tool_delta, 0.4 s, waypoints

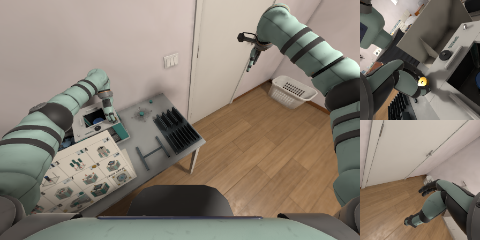R 321 299 542, 0 100 -4, 54 3 84, 69, tips 12 -2 104, 18 80 105, 3 80 105. L -349 517 403, 0 100 -1, -38 1 93, 21, tips 16 -22 104, 18 -57 105, 3 -55 105. Base. Head 0 52. Camera 706, 0 79 61, 100 0 0

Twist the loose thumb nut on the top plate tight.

R501500500500500500501t500500500i500501500m500501500 L500500500500500500513t497506500i500494500m501492500 B500500500 E500499
